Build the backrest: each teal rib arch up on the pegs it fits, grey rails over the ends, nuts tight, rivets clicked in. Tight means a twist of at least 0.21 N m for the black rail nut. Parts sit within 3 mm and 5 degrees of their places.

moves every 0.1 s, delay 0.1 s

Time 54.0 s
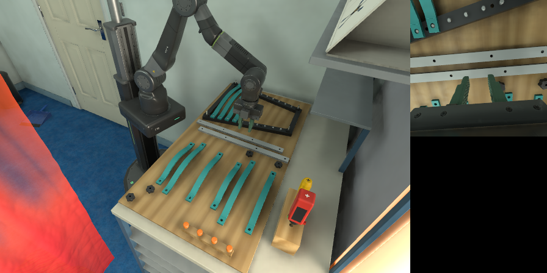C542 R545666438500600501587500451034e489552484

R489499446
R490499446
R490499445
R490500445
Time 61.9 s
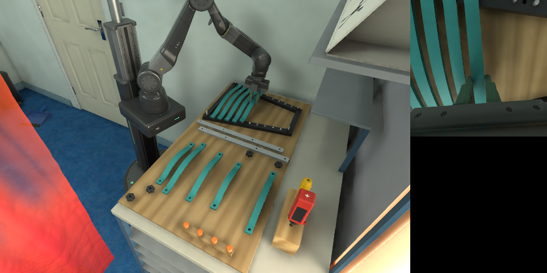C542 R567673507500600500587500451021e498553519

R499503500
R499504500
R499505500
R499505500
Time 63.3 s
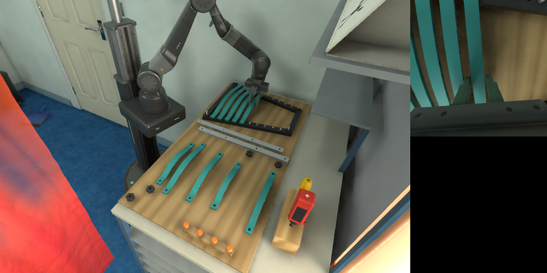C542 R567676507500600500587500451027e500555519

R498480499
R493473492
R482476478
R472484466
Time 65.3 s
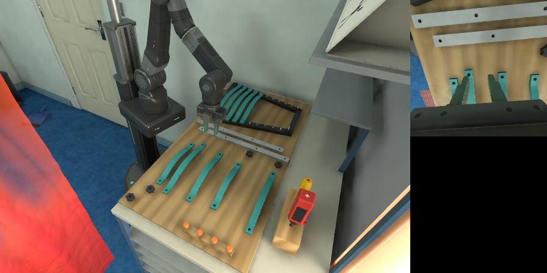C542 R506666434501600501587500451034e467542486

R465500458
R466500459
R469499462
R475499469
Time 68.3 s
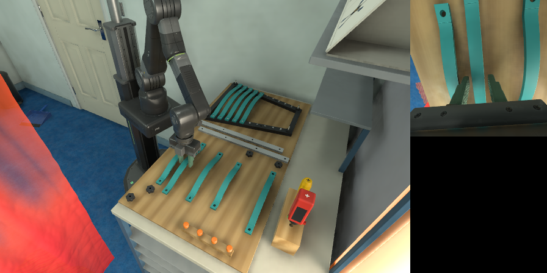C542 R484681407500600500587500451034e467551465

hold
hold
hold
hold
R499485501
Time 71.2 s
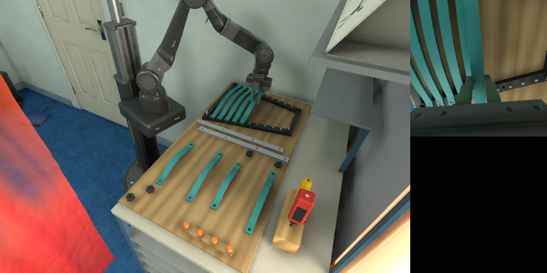C542 R569663497499600499587500451021e495551514

R521521523
R510524512
R503520504
R499510500
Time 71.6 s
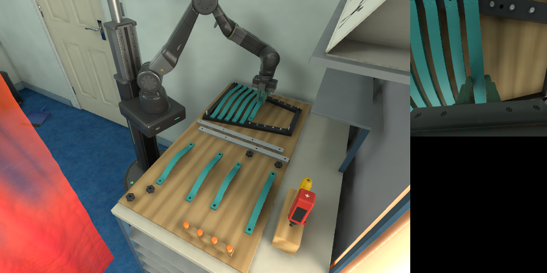C542 R575672503500600500587500451021e503557517

hold
R498499500
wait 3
R498499499
R497499498
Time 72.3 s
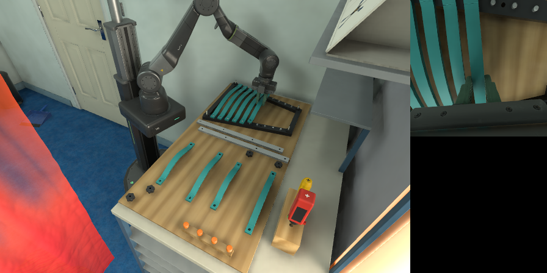C542 R575673503500600500587500451021e503557517

hold
hold
hold
R499500500
R499501500
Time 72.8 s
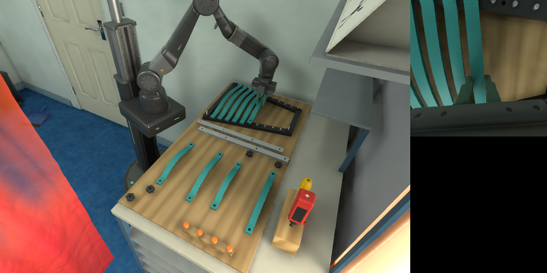C542 R574673502500600500587500451021e503557517

R499503500
R499504500
R499505500
R499505500
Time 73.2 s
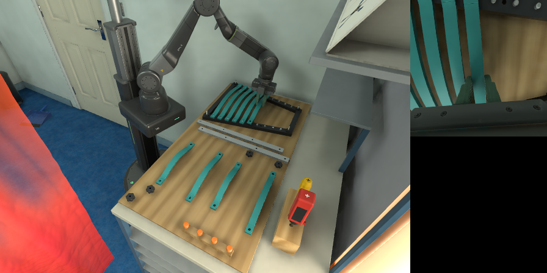C542 R575675502500600500587500451021e504558517

R498504500
hold
hold
R499500500500500500515
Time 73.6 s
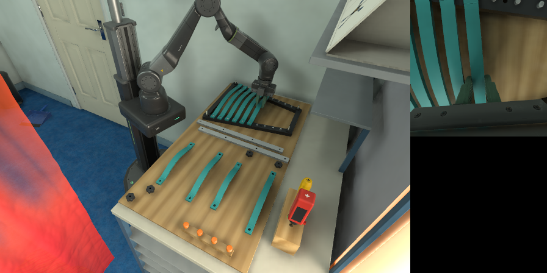C542 R575676502500600499587499451021e504558517

R499500500500500500506
hold
hold
hold
hold
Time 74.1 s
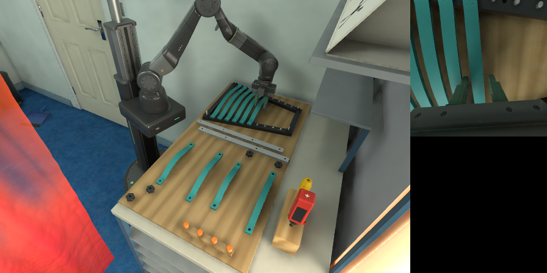C542 R575676502500600499587500451027e504558517

hold
hold
R498492500
R498479499
R497472489
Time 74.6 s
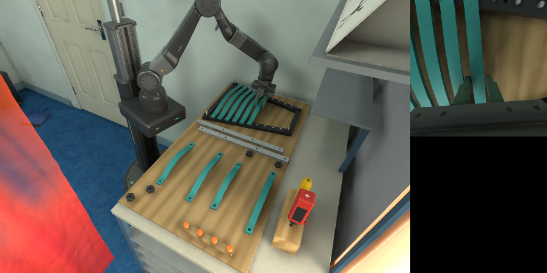C542 R574674503500600499587500451027e502557517

R495476470
R493485454
R492493446
R492498444500500500507
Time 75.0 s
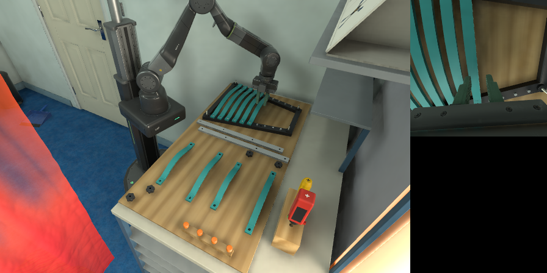C542 R572666488500600500587500451027e499554509

R491500444
R491499444
R491499444
R491499444
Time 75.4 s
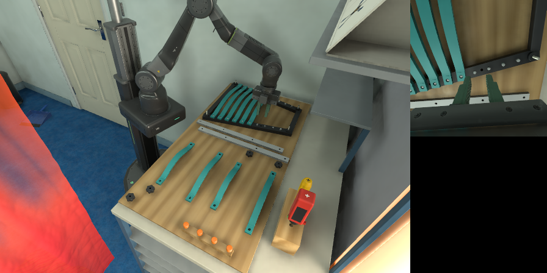C542 R569665464500600500587500452034e499556497

R491499444
R490499445
R491500445
R491499444
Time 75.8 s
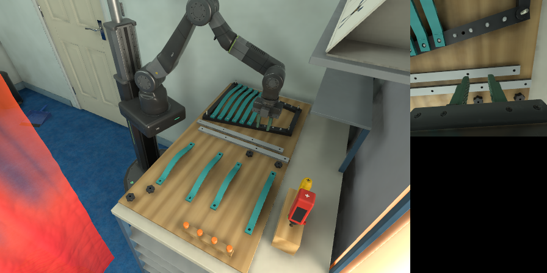C542 R565666440500600500587500452034e500560485

R491499444
R491499444
R491499444
R491499445
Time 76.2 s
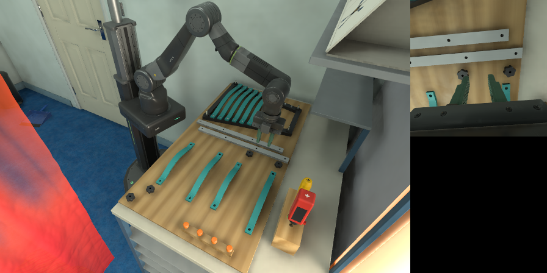C542 R562666416500600500587500452034e501567472

R491499445
R491500445
R492500444
R492499446
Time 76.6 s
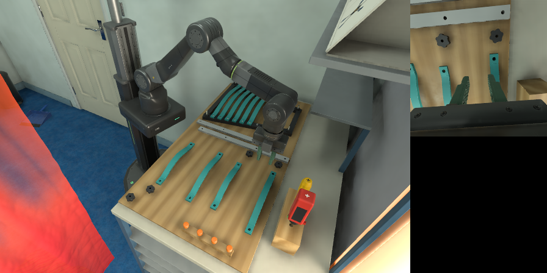C542 R558666392500600500587500452034e502578458

R492499450
R493499458
R495500470
R497499482
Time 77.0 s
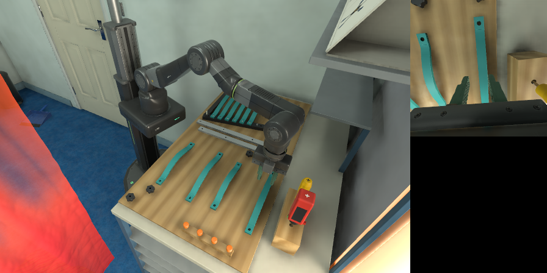C542 R555666372500600500587500451034e503592446

R498499493
hold
R499499501
hold
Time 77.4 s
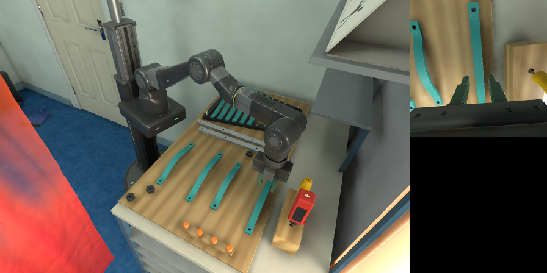C542 R554666368500600500587500452034e503594445

R500505501
R500516501
R500524501
R499526501
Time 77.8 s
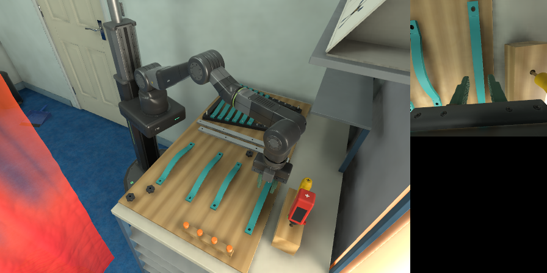C542 R554670368500600500587500452034e503595444

R499523501500500500500
R499518501
R500512500
hold
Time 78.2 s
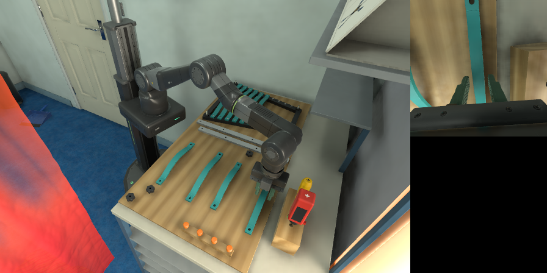C542 R554680368500600500587500452034e504598443

R499501501
R499499501500500500466
hold
hold
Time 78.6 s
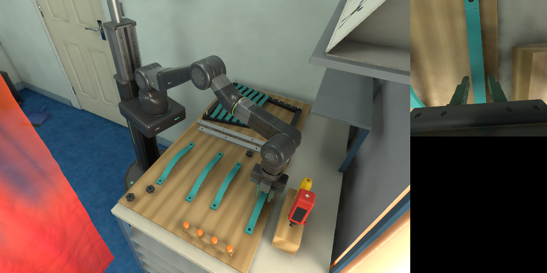C542 R554681368500600500587500452034e505599443

hold
hold
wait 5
R500498502
hold
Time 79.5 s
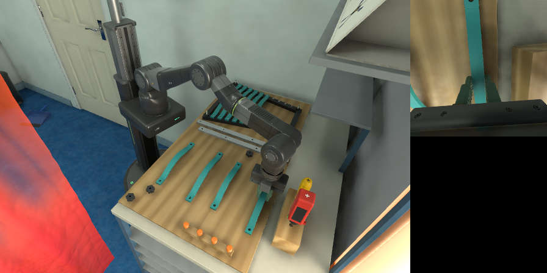C542 R554681368500600500587500452021e505599443

hold
hold
R499485501
R499470502
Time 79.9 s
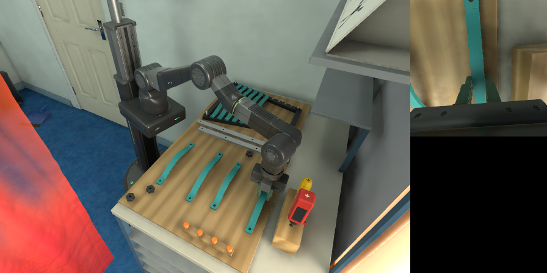C542 R555680369500600500587500452021e504598444

R501458510
R504457520
R507469536
R509487550
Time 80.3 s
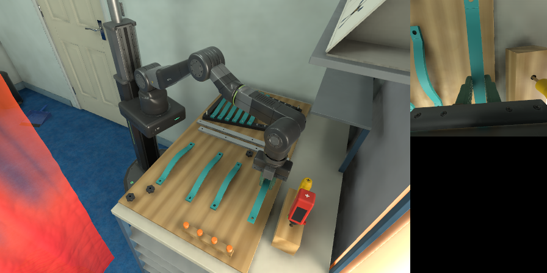C542 R556663374500600500587500451021e503586451

R510497556
R510499556
R510499556501500500500
R511499556
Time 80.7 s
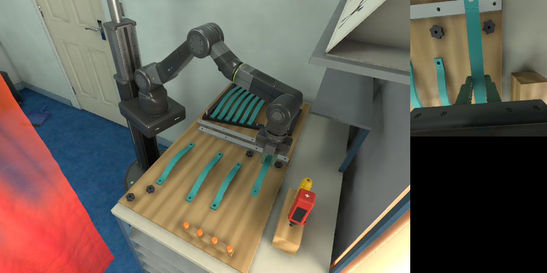C542 R561662397500600500587500452021e502572465

R511498556
R510499556
R509499556
R510499556
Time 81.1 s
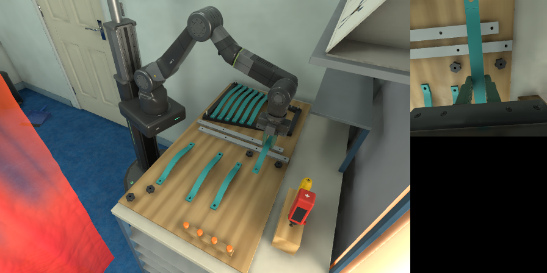C542 R566662421500600500587500452021e502564478

R510498556
R510499555
R510499555501500499500
R510499555
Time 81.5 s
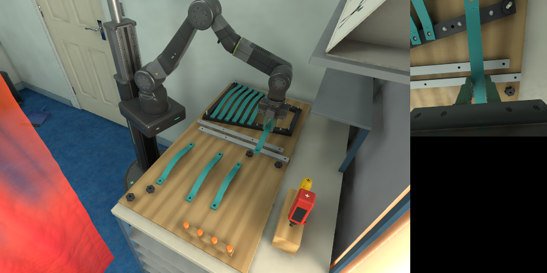C542 R571662445500600500587500452021e502559491

R510499556
R510499555
R509499555
R509499555
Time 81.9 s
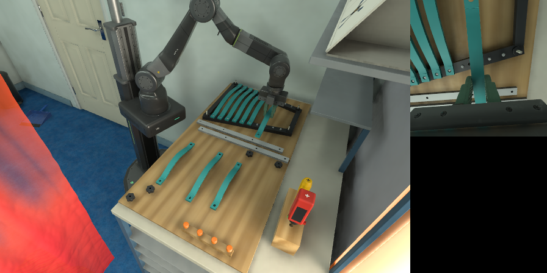C542 R576662469500600500587500451021e502557502

R510499555
R510501553
R508511544
R505521533
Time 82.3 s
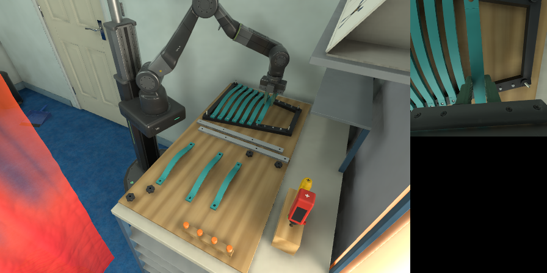C542 R581663492500600500587500452021e504558512

R502524517
R500519505
R498511500
hold
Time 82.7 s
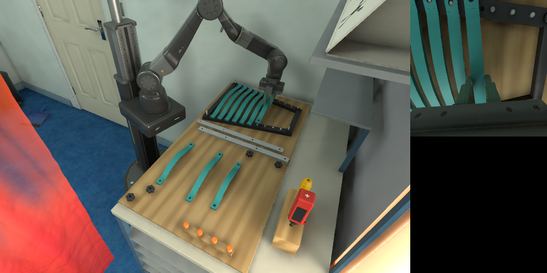C542 R582672499500600501587500451021e508561514

hold
hold
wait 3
R499499499
hold
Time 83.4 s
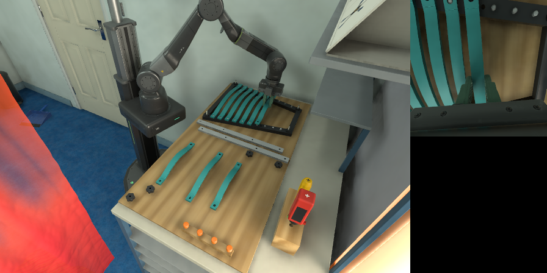C542 R582673498500600501587500452021e508561514

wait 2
R498499500
R498501500
R499502500
R499504500
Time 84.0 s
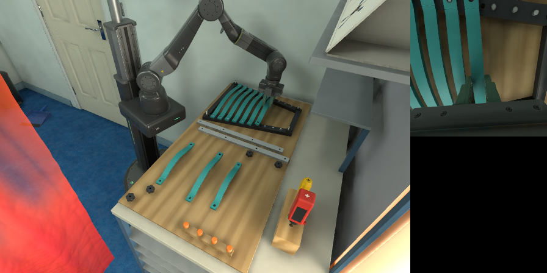C542 R582674498500600501587500452021e508561514

R499505500
R498505500
R499504501
hold
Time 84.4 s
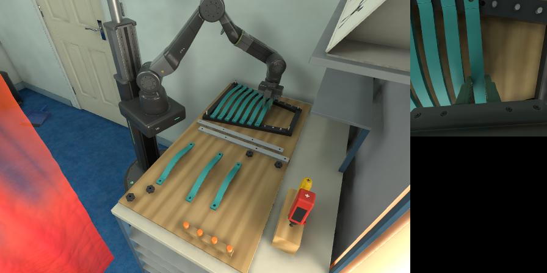C542 R582676498500600501587500451021e509562514

hold
hold
R499500501500500500515
R499500501500500500506
R499499501501500499500
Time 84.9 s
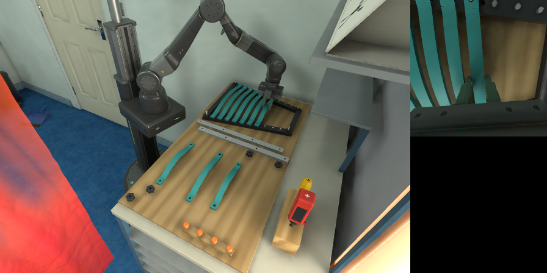C542 R582676498500600500587500451021e509562514

hold
hold
hold
R498493499
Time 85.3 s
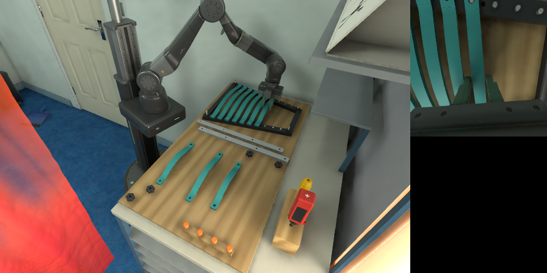C542 R582676498501600501587500451027e509562514

R498480499
R493473492
R483476478499500500500
R473484465
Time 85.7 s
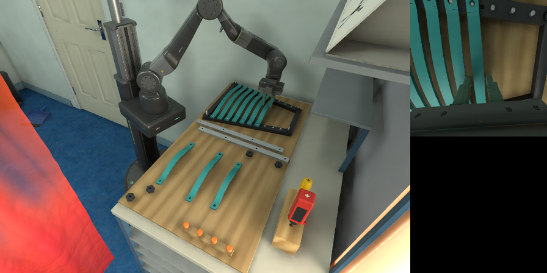C542 R580668496501600501587500451027e504557512

R468492459
R467497457500500501507
R466499457
R467500457500500500500
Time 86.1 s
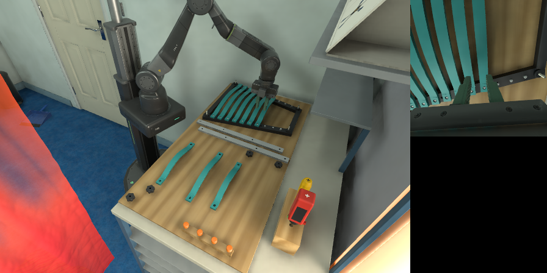C542 R567665478500600500587500451027e496552504

R467499457
R466499457
R466499457
R466499457
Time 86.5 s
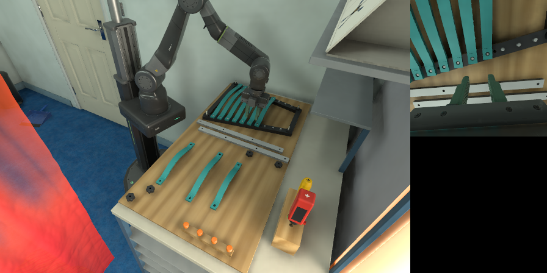C542 R553666460500600501587500451034e489550496

R467499457
R467499457
R467499457
R466499457
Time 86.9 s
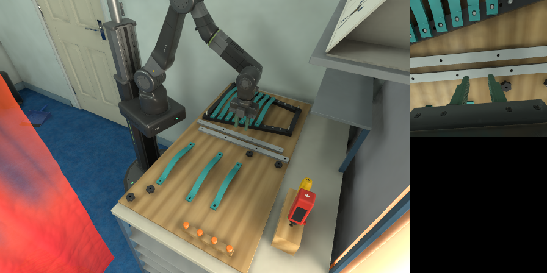C542 R539666441500600501587500451034e484549487

R466499458
R467499458
R467500457
R467500457
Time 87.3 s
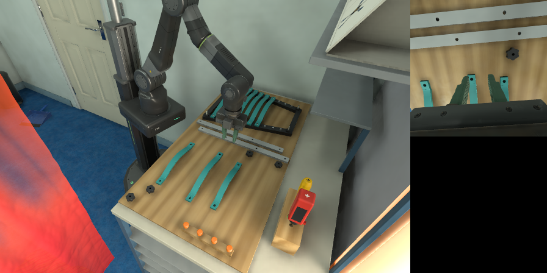C542 R525665423500600501587500451034e479549478

R467499458
R468499459
R470500462
R476499468
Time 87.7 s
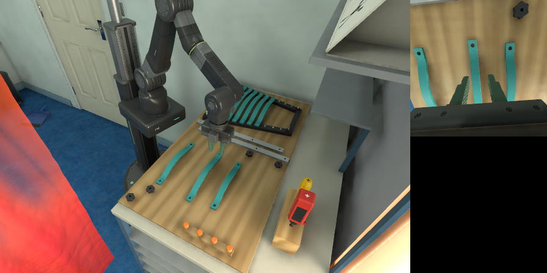C542 R511666405500600501587500451034e474552469

R482499478
R489499487
R495499495
hold
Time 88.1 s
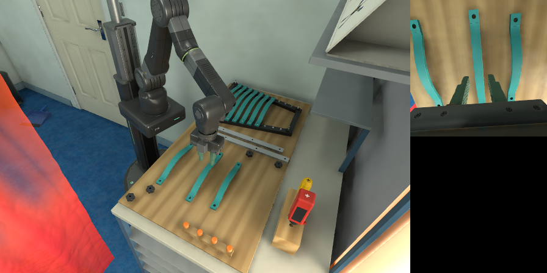C542 R504666396500600501587500451034e473553465

R500500501
hold
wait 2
R500499502
hold
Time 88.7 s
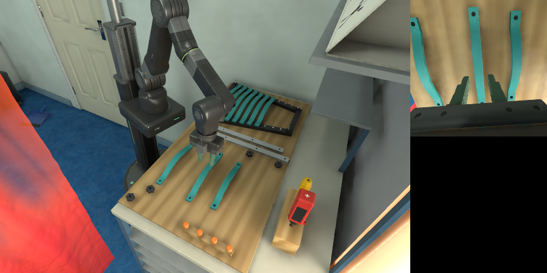C542 R504666396500600500587500451034e473553465

hold
R500500501
hold
R500501501
R499510501
R499521501
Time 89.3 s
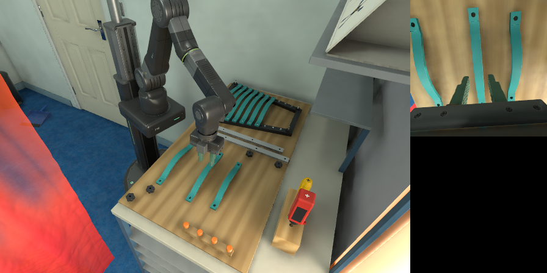C542 R504666396500600500587500451034e473554464

R500526501
R500525501
R499520501
R499515501
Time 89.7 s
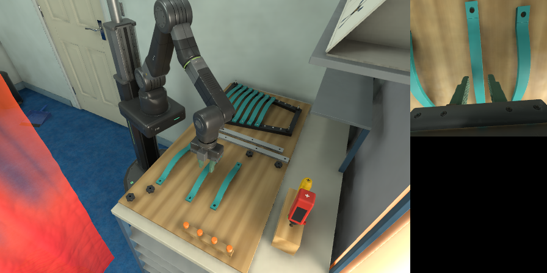C542 R504677396500600501587500451034e477558460

R499509501
R500503501
hold
R500498501499500500466
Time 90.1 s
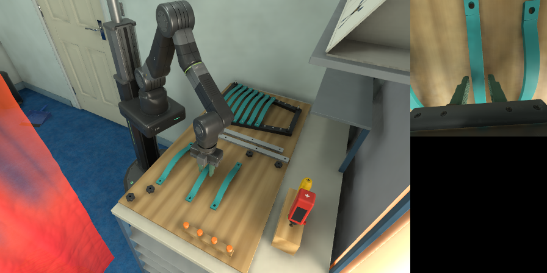C542 R504681396500600500587500451034e477559459

hold
hold
hold
hold
